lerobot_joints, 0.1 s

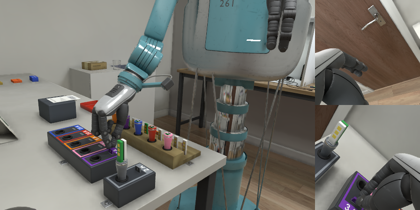R joints 19 14 -26 89 -13 -69 55, 516 -220 69, 6 -1 -100, 91 -42 6, 0, tips 15 40 125, 16 53 125, 6 43 74. L joints 72 31 -72 121 39 -98 77, 464 92 310, 0 0 -100, -100 0 0, 96, tips 15 12 123, 21 -106 124, 4 -106 125. Torso joints 360. Base. Camera 947 70 313, -89 -36 -28, -39 92 4
{"right_j1.pos": 18.6, "right_j2.pos": 13.6, "right_j3.pos": -26.0, "right_j4.pos": 89.2, "right_j5.pos": -13.4, "right_j6.pos": -69.4, "right_j7.pos": 54.6, "right_grip.pos": 0, "right_thumb_x.pos": 15.3, "right_thumb_y.pos": 40.1, "right_thumb_z.pos": 124.6, "right_index_x.pos": 16.5, "right_index_y.pos": 52.6, "right_index_z.pos": 125.4, "right_middle_x.pos": 6.4, "right_middle_y.pos": 43.1, "right_middle_z.pos": 73.9, "left_j1.pos": 72.1, "left_j2.pos": 31.4, "left_j3.pos": -71.6, "left_j4.pos": 120.8, "left_j5.pos": 38.6, "left_j6.pos": -98.4, "left_j7.pos": 76.7, "left_grip.pos": 100, "left_thumb_x.pos": 15.2, "left_thumb_y.pos": 12.0, "left_thumb_z.pos": 123.1, "left_index_x.pos": 21.2, "left_index_y.pos": -105.7, "left_index_z.pos": 124.2, "left_middle_x.pos": 4.1, "left_middle_y.pos": -106.2, "left_middle_z.pos": 125.3, "t1.pos": 360.0, "forward.pos": 0.0, "left.pos": 0.0, "turn_left.pos": 0.0}

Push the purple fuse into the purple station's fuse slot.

{"right_j1.pos": 18.3, "right_j2.pos": 13.4, "right_j3.pos": -26.1, "right_j4.pos": 88.6, "right_j5.pos": -13.8, "right_j6.pos": -68.7, "right_j7.pos": 54.9, "right_grip.pos": 0, "right_thumb_x.pos": 15.3, "right_thumb_y.pos": 43.6, "right_thumb_z.pos": 123.0, "right_index_x.pos": 17.4, "right_index_y.pos": 47.8, "right_index_z.pos": 124.1, "right_middle_x.pos": 6.3, "right_middle_y.pos": 43.4, "right_middle_z.pos": 73.5, "left_j1.pos": 72.1, "left_j2.pos": 31.4, "left_j3.pos": -71.6, "left_j4.pos": 120.8, "left_j5.pos": 38.6, "left_j6.pos": -98.4, "left_j7.pos": 76.7, "left_grip.pos": 100, "left_thumb_x.pos": 15.2, "left_thumb_y.pos": 12.0, "left_thumb_z.pos": 123.1, "left_index_x.pos": 21.2, "left_index_y.pos": -105.7, "left_index_z.pos": 124.2, "left_middle_x.pos": 4.1, "left_middle_y.pos": -106.2, "left_middle_z.pos": 125.3, "t1.pos": 360.0, "forward.pos": 0.0, "left.pos": 0.1, "turn_left.pos": 0.0}
